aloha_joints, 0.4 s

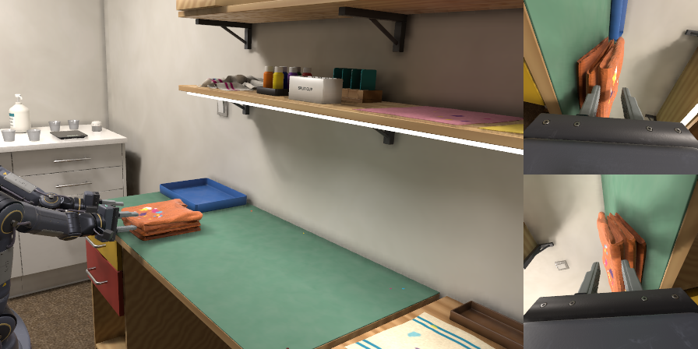R joints -12 6 21 123 -132 34 33, 511 -68 71, 96 20 -17, -17 0 -98, 35. L joints -13 6 21 122 -132 35 33, 512 62 71, 96 -21 -17, 17 0 99, 35. Torso joints 173. Base. Camera -38 -1498 615, 58 78 -24, 80 -59 4
[-0.221, 0.110, 0.368, 2.137, -2.305, 0.606, 0.583, 0.32, -0.203, 0.099, 0.375, 2.141, -2.298, 0.597, 0.572, 0.32, 0.173, 0.000, 0.000, 0.000]

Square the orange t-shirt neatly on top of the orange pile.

[-0.234, 0.072, 0.378, 2.179, -2.276, 0.619, 0.578, 0.32, -0.212, 0.060, 0.384, 2.182, -2.278, 0.606, 0.583, 0.32, 0.173, 0.000, 0.000, 0.000]
